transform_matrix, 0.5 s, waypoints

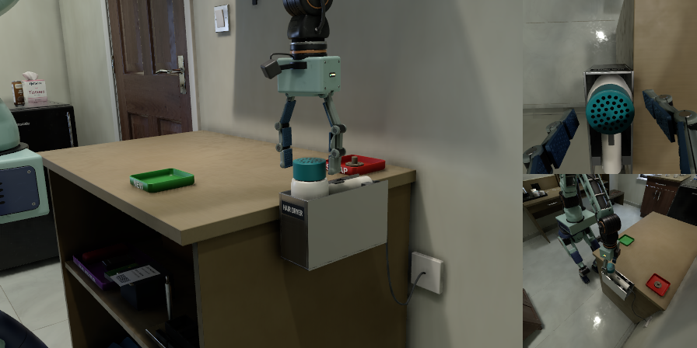R 543 -119 82, -1 0 -100, -23 97 0, 91. Base. Camera -54 -779 271, 58 78 -23, 80 -60 -4
matrix: -0.974 -0.227 -0.006 0.543 -0.227 0.974 -0.002 -0.119 0.006 -0.001 -1.000 0.082; gripper: 0.091
base: 0.000 0.000 0.000

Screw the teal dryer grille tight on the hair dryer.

matrix: -0.974 -0.227 -0.006 0.531 -0.227 0.974 -0.002 -0.116 0.006 -0.001 -1.000 0.163; gripper: 0.138
